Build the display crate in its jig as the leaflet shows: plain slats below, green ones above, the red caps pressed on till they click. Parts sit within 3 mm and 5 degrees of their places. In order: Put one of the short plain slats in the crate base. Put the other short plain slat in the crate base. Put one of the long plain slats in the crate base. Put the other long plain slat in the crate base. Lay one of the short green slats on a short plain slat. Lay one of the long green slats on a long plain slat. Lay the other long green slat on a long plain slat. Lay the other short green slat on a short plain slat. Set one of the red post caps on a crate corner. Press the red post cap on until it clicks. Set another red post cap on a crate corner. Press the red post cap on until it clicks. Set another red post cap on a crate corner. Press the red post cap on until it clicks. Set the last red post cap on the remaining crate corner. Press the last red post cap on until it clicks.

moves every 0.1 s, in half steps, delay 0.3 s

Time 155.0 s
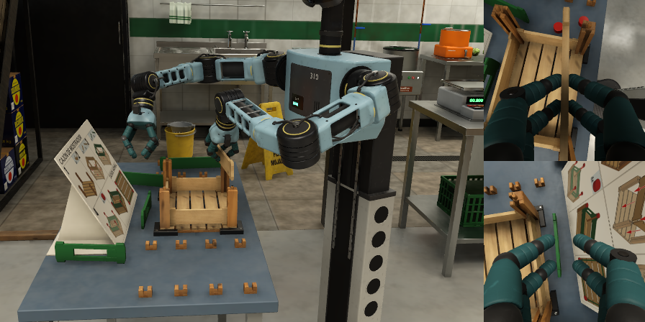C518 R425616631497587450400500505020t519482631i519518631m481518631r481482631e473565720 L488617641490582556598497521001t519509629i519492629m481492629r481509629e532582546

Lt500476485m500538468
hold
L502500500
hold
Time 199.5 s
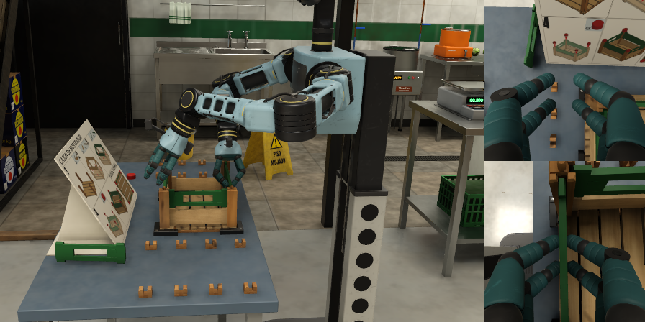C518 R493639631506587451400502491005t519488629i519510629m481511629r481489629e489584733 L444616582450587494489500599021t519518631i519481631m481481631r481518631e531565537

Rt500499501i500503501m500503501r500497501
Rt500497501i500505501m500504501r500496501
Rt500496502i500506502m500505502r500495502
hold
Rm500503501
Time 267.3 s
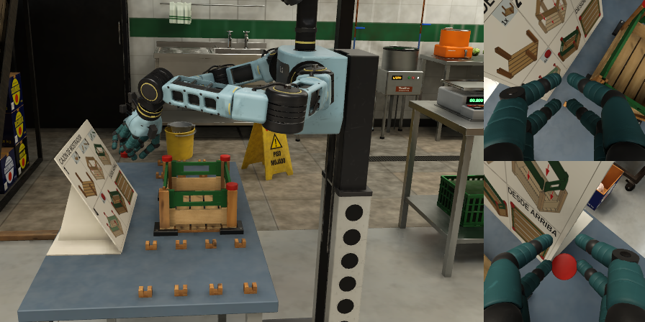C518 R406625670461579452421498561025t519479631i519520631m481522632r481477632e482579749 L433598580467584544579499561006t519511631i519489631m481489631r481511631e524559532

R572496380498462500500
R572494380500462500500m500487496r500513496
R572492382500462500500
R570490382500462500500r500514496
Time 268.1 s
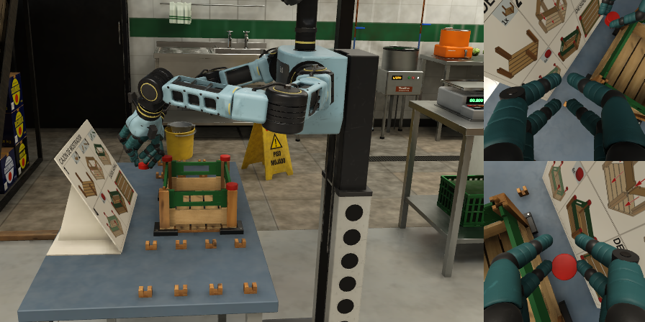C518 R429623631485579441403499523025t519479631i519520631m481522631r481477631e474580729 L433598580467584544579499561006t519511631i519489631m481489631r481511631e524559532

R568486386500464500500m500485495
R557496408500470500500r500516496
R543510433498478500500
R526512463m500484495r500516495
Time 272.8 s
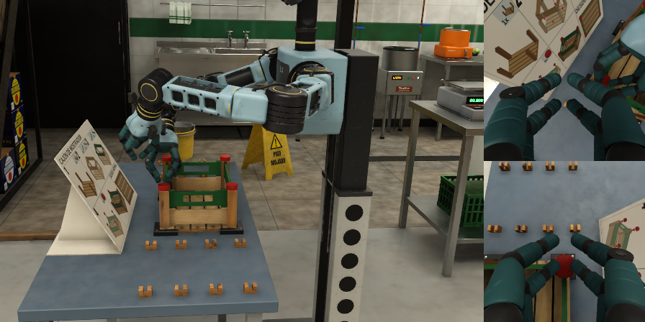C518 R448623600506578437401500490011t519487631i519514631m481514631r481486631e473581706 L433598580467584544579499561006t519511631i519489631m481489631r481511631e524559532

R502502502t500498501i500502501m500502501r500498501
R502508504t500498501
R504514504
R502518504
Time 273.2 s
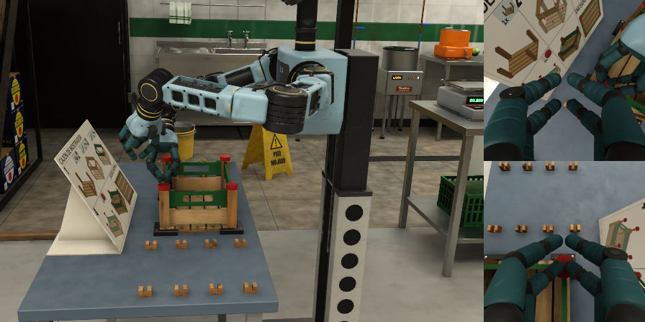C518 R448623600506578437401500490000t519492629i519506629m481507629r481493629e473581705 L433598580467584544579499561006t519511631i519489631m481489631r481511631e524559532

R502520504m500502501r500499501
R502524502
R502524502r500498502
R500524502502500498500m500502502
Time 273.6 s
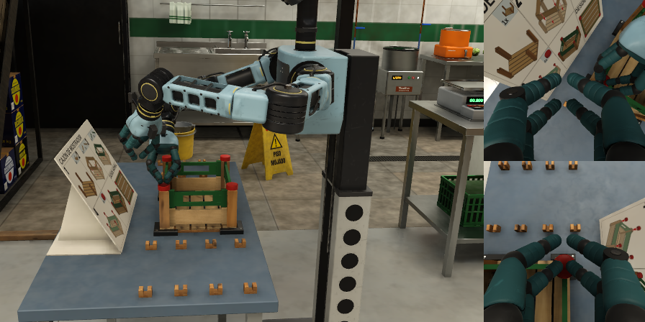C518 R448624600506577437401499490005t519489631i519510631m481510630r481490630e473581706 L433598580467584544579500561006t519511631i519489631m481489631r481511631e524559532

R500524502m500502502r500497502
hold
Rm500503502r500496503
hold
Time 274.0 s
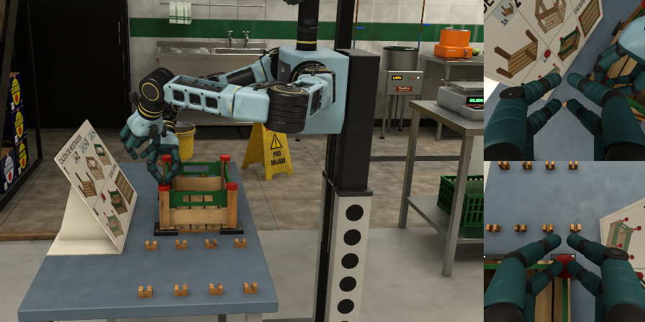C518 R448624600506577437401499490005t519489631i519511631m481510630r481491630e473581705 L434598580466584544579500561006t519511631i519489631m481489631r481511631e524559532

R500522502r500495503 Lt500506500i500495500m500495500r500506500
R502508504 Lt500518500i500483500m500483500r500518500
R503490506m500504503r500494503 Lt500522500i500479500m500479500r500522500
R510460515500500500500
R521428528t500494500i500506500m500511502r500487502
R535406547t500482500i500518500m500519500r500480500
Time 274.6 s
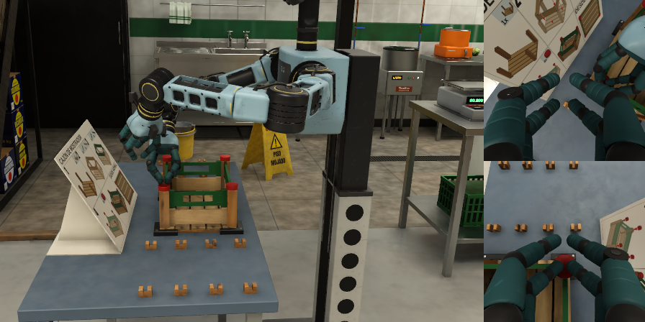C518 R448624600506578438401500490005t519489631i519511631m481510630r481491630e473581705 L433598580467584544579499561023t519521632i519481631m481481631r481519631e524559532

R547404561t500479500i500522500m500520498r500481498
R549410567m500514498 L504498504
R547418567i500510500r500494499
R540434554
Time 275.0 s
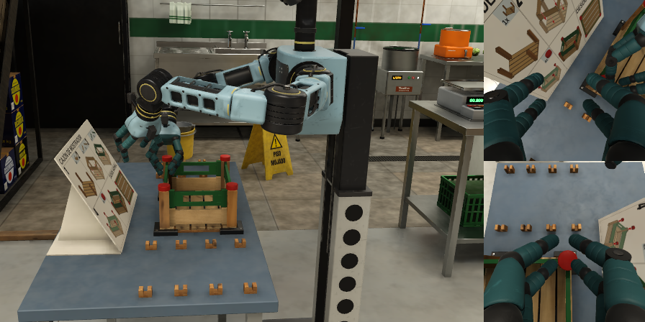C518 R451613604506578437400499490024t519479631i519519631m481522633r481476633e471577713 L433598580467584544579499561049t519533631i519468631m481467631r481533631e524559532

R530454541
R519472524
hold
hold
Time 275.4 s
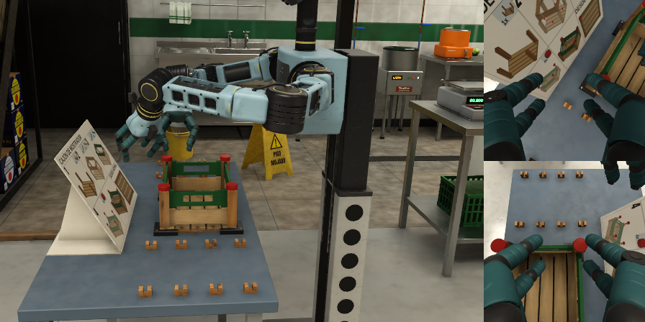C518 R458601614505578437400499490049t519467631i519532631m481533631r481467631e471572723 L433598580467584544579499561050t519533631i519467631m481467631r481533631e524559532

hold
hold
hold
hold
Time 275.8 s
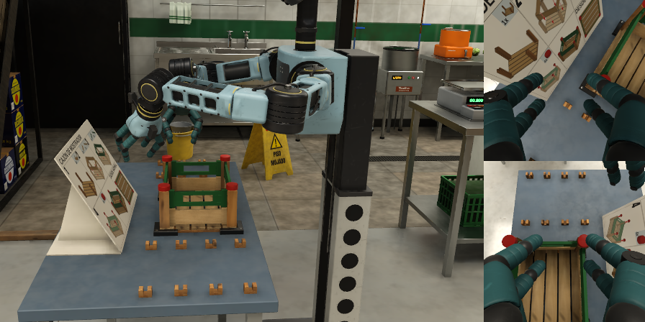C518 R459599616506578437401500490049t519467631i519533631m481533631r481467631e471572724 L433599580467584544579499561050t519533631i519467631m481467631r481533631e524559532

R502498504 L502498504
hold
hold
L502498504
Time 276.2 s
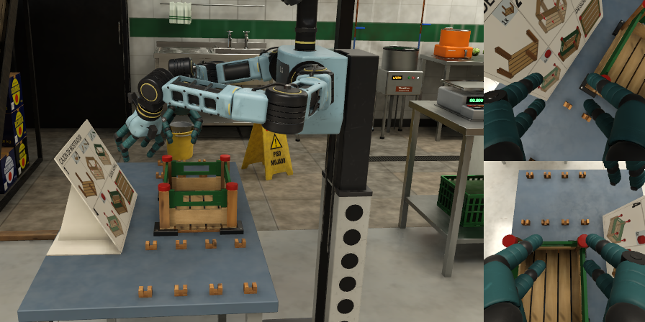C518 R459598616506578437401500490049t519467631i519533631m481533631r481467631e471572724 L433599580467584544579499561050t519533631i519467631m481467631r481533631e524559532

hold
hold
hold
hold
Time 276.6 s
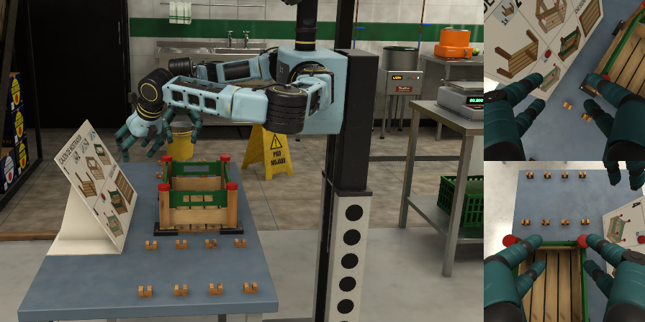C518 R459598616506578437401500490049t519467631i519533631m481533631r481467631e471572724 L433598580467584544579499561050t519533631i519467631m481467631r481533631e524559532

done
